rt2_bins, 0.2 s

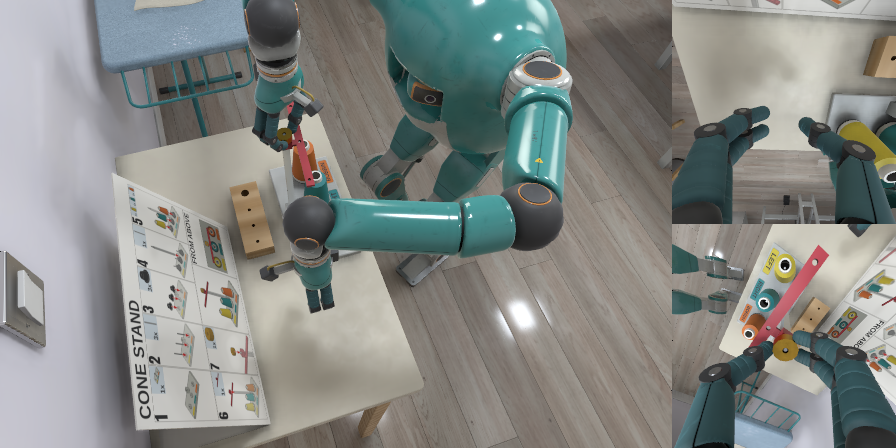R 500 27 283, -1 -1 -100, 97 26 -1, 19, tips 0 -19 145, 12 17 146, -12 18 146. L 594 237 131, -1 1 -100, -36 -93 0, 32, tips 0 25 145, 12 -24 147, -12 -24 147. Base. Camera 784 523 964, -31 -38 -87, -79 61 2

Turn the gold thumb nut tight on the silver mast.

0 128 129 128 130 127 45 246 128 128 128 128 129 128 128 128 128 128 128 128 128 128 128 190 128 128 128 128 128 128 128 128 128 128 128 128
